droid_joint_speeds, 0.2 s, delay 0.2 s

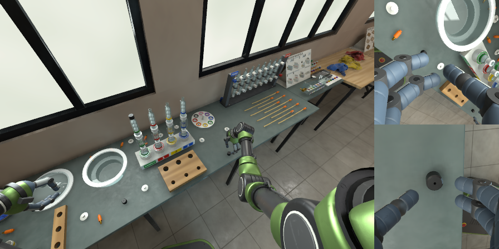R joints 22 27 60 24 -64 132, 622 -405 822, -13 -4 -99, -93 -35 13, 41, tips 0 -29 145, 12 29 147, -12 29 147. L joints 59 3 135 67 -105 137, 389 428 1111, 37 -16 -91, 83 -38 41, 9, tips 0 16 145, 12 -17 147, -12 -2 144. Torso joints 687. Base. Camera 112 -15 1691, 66 -12 -74, -18 -98 0

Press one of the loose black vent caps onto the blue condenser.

[-0.01, 0.00, 0.01, 0.00, -0.01, 0.01, 0.68, 0.000, 0.000, 0.000, 0.000, 0.000, 0.000, 0.000, 0.000, 0.000, 0.00, 0.00, 0.00, 0.00, 0.00, 0.00, 0.93, 0.000, 0.000, 0.000, 0.000, 0.000, 0.000, 0.000, 0.000, 0.000, 0.000, 0.000, 0.000, 0.00]
